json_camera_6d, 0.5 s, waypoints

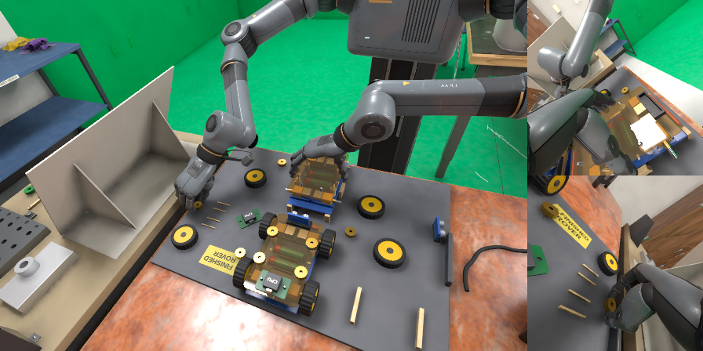R -180 75 772, -17 64 75, -61 53 -59, 13, tips 17 25 123, 25 64 125, 6 43 74, -13 40 67. L 145 -13 743, 10 69 72, 91 23 -35, 96, tips 17 16 121, 29 -109 122, 6 -107 125, -18 -107 121. Camera 595, -12 -71 -69
{"right": {"position": [-0.180, 0.075, 0.772], "rotation": [0.777, 0.557, -0.295, -0.606, 0.532, -0.591], "gripper": 0.013, "thumb": [0.017, 0.025, 0.123], "index": [0.025, 0.064, 0.125], "middle": [0.006, 0.043, 0.074], "ring": [-0.013, 0.040, 0.067]}, "left": {"position": [0.145, -0.013, 0.743], "rotation": [0.410, -0.688, 0.598, 0.906, 0.234, -0.352], "gripper": 0.096, "thumb": [0.017, 0.016, 0.121], "index": [0.029, -0.109, 0.122], "middle": [0.006, -0.107, 0.125], "ring": [-0.018, -0.107, 0.121]}}

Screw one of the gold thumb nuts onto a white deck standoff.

{"right": {"position": [-0.180, 0.076, 0.772], "rotation": [0.777, 0.556, -0.295, -0.606, 0.532, -0.592], "gripper": 0.000, "thumb": [0.017, 0.035, 0.121], "index": [0.024, 0.052, 0.121], "middle": [0.006, 0.043, 0.071], "ring": [-0.013, 0.040, 0.064]}, "left": {"position": [0.145, -0.006, 0.750], "rotation": [0.410, -0.690, 0.597, 0.906, 0.235, -0.352], "gripper": 0.092, "thumb": [0.016, 0.006, 0.123], "index": [0.029, -0.102, 0.124], "middle": [0.006, -0.104, 0.125], "ring": [-0.017, -0.100, 0.123]}}
